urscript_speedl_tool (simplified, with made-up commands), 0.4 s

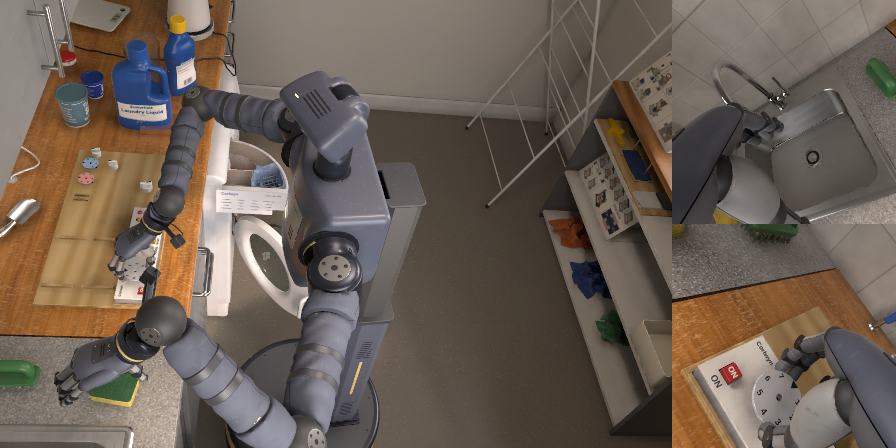R -331 1371 963, -1 100 -1, -86 -2 -51, 50, tips 15 15 124, 24 81 125, 6 79 125, -10 41 60, -21 40 54. L -253 1029 496, 0 100 0, 99 0 17, 96, tips 15 12 123, 21 -106 124, 4 -106 125, -13 -107 122, -28 -104 102. Base. Camera 1431, 10 76 65, 99 -13 0

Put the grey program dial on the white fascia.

right: speedl(in_tool([0.000, -0.002, 0.026, 0.00, 0.00, 0.00]), a=5)
right: rq_move(161)
right: set_thumb([0.000, 0.000, 0.000])
right: set_index([0.000, 0.000, 0.000])
right: set_middle([0.000, 0.000, 0.000])
right: set_ring([0.000, 0.000, 0.000])
right: set_little([0.000, 0.000, 0.000])
left: speedl(in_tool([0.000, 0.000, 0.000, 0.00, 0.00, 0.00]), a=5)
left: rq_move(0)
left: set_thumb([0.000, 0.000, 0.000])
left: set_index([0.000, 0.000, 0.000])
left: set_middle([0.000, 0.000, 0.000])
left: set_ring([0.000, 0.000, 0.000])
left: set_little([0.000, 0.000, 0.000])
set_base([0.000, 0.000, 0.000])
